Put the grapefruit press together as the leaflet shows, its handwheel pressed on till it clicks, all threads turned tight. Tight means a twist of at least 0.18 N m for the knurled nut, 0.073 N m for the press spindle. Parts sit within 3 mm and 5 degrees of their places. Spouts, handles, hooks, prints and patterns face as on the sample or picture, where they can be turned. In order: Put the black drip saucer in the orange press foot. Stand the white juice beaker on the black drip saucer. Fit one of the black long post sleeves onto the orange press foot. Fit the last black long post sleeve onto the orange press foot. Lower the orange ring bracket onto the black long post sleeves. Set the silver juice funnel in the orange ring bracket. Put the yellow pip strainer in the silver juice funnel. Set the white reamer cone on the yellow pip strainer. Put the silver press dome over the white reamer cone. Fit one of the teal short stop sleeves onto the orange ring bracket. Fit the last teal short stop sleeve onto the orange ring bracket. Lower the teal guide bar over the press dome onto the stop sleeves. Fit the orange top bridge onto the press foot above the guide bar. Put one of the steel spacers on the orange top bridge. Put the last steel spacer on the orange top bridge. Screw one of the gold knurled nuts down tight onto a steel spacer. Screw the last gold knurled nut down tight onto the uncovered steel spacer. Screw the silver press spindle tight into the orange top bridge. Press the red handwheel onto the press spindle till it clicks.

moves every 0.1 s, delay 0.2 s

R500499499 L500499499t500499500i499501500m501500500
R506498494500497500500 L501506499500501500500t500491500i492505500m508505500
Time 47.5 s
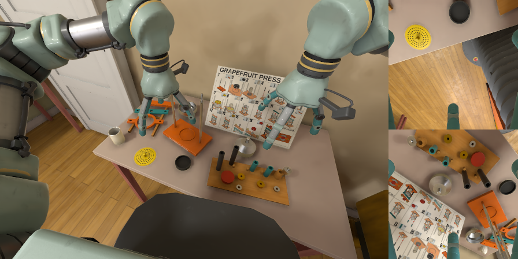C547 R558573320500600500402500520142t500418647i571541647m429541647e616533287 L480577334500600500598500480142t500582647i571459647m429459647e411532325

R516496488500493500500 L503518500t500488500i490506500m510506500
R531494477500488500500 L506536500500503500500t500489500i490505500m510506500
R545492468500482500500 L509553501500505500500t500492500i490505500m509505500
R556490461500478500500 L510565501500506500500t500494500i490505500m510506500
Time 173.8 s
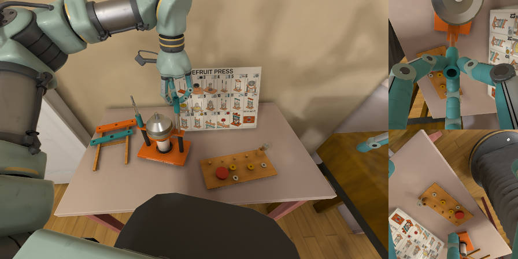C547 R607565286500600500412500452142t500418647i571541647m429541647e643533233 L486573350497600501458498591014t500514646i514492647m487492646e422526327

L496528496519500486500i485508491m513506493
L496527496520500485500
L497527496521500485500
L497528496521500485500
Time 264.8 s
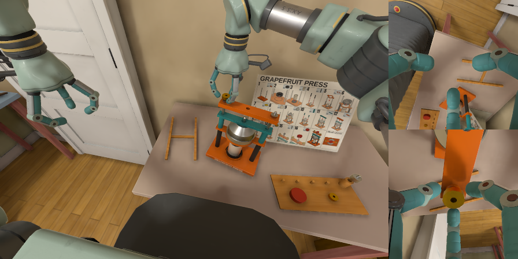C547 R528575358501600500432501427036t500474647i523513646m478513647e576526307 L426565323500600500437500578049t500533633i528484634m472484634e371531286

R501499498500425500500
R501499498500424500500
R501498499500424500500
R501498499500425500500e496498500
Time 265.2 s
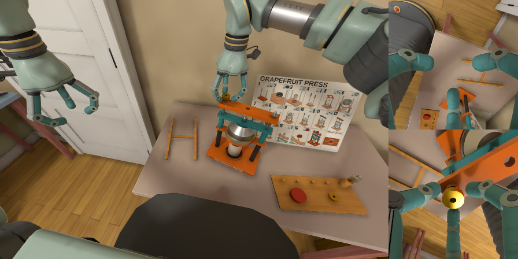C547 R528575358500600500512500401036t500474647i523513646m478513647e576523306 L426565323500600500437500578049t500533633i528484634m472484634e371531286

R500498499500425500500
R501499498500425500500
R501499498500425500500
R501499498500425501500
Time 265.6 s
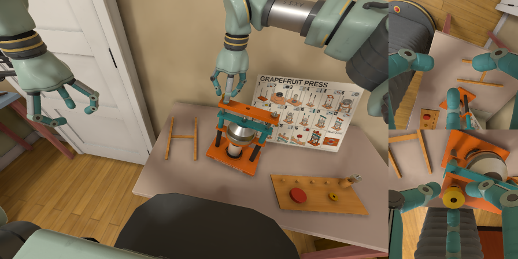C547 R527575358500600500584500446036t500474647i523513646m478513647e576521306 L426565323500600500437500578049t500533633i528484634m472484634e371531286

R501499498500425501500
R501499498500425500500
R501498498501425500500
R501498499501424500500
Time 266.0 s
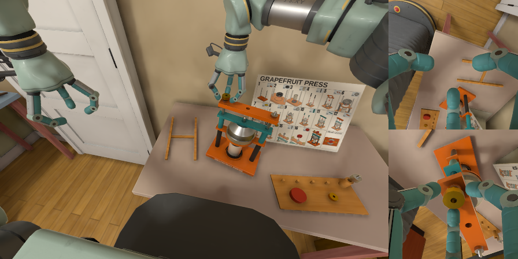C547 R527575358500600500596500529036t500474647i523513646m478513647e575519305 L426565323500600500437500578049t500533633i528484634m472484634e371531286

R501498498500424500500
R501499499500429500500
R501499498500449500500
hold
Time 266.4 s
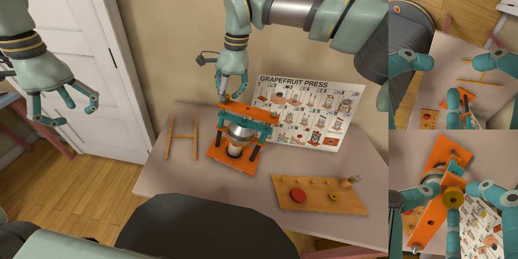C547 R528575358500600500538500592036t500474647i523513646m478513647e575517304 L426565323500600500437500578049t500533633i528484634m472484634e371531286

R501499498500491500500
hold
hold
hold
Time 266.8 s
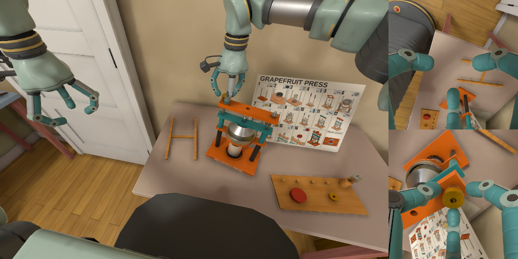C547 R528575358500600500505500600036t500474647i523513646m478513647e575517304 L426565323500600500437500578049t500533633i528484634m472484634e371531286

Rt500505500i496498500m505497500
hold
Rt500505500
R501499499500504500500t500501500m502498499
R501499499500524500500t500505498i494497497m507495496
